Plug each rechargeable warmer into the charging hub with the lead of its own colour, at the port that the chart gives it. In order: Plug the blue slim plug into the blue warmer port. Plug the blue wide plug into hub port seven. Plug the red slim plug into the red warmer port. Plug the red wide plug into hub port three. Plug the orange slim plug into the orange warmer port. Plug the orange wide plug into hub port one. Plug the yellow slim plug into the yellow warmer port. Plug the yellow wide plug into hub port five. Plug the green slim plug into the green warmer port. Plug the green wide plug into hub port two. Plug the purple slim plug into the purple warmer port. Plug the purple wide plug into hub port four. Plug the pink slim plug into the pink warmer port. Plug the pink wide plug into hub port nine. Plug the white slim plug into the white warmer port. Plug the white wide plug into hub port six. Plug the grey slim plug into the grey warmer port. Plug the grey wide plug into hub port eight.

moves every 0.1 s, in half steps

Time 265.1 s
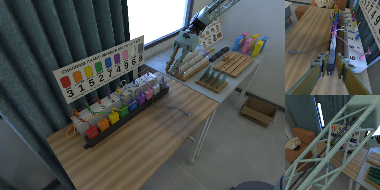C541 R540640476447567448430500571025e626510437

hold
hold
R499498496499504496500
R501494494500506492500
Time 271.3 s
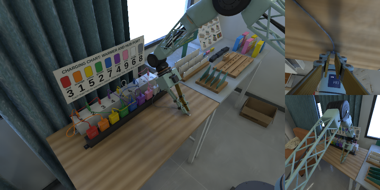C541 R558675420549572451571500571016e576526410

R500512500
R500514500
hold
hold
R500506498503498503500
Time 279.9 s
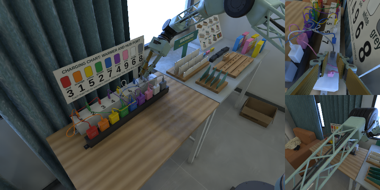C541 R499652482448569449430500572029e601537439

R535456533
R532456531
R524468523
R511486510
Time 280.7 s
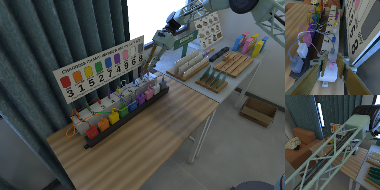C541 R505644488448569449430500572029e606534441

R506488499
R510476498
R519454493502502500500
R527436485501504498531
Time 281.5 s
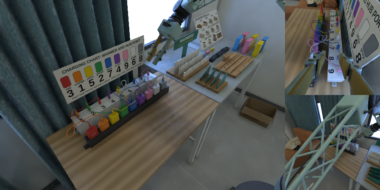C541 R513625479449574456438503578055e613508428

R510456413511520471500
R509458409512520472500
R509458407514522474500
R510458405517522475500
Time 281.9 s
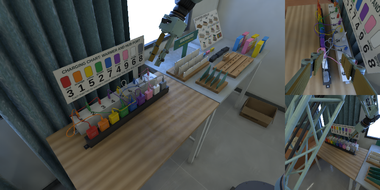C541 R515616461455585471453506588060e615484406

R508458405520522479500
R508464414521524483500
R509472426521526487500
R510480438522528490500
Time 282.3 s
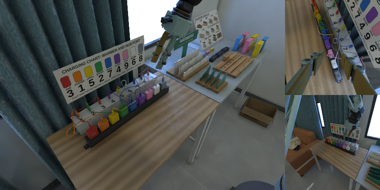C541 R517610445460591488468498595060e620466382

R511488450522528497500
R510492456521530501500
R511494458520530505500
R511494458521530509500
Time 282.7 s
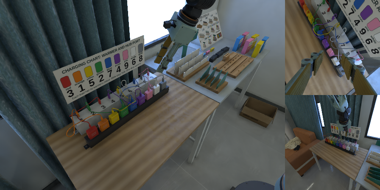C541 R519607434460591513492482598060e625457365

R512496458518528516500
R514496457514528523500
R515498468509522520500
R512500481506514515500
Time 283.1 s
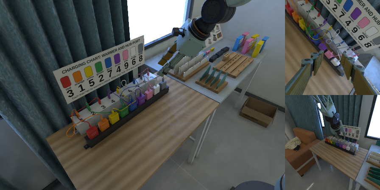C541 R522606426451582531514472595060e629451354

R505500486500508510500
R502500483498506511500
R504500481499506513500
R506500484499506515500
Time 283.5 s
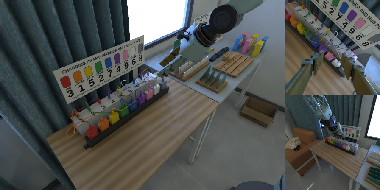C541 R523606422447577535522472593060e631450352

R509498479497510521500
R511498471494514528500
R513498468490514533500
R513498468488512534500
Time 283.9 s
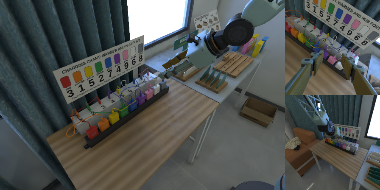C541 R525606417437568538535481592060e632449350

R510498473485510532500
R508498475486508528500
R504500485488506519500
R504500491491502513500
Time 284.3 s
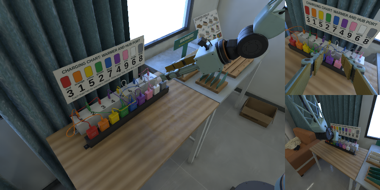C541 R527605412428559537543496590060e631450352

hold
hold
hold
hold
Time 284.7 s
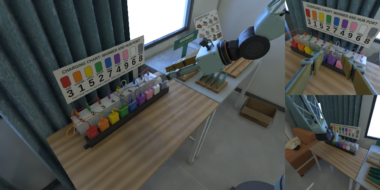C541 R527605412426557535543500590060e631450353

R500500500
hold
hold
hold
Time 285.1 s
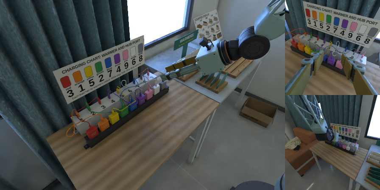C541 R527605412426557535543500590060e631450353

hold
hold
hold
hold
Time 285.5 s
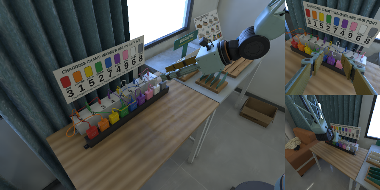C541 R527605412426557535543500590060e631450353

done
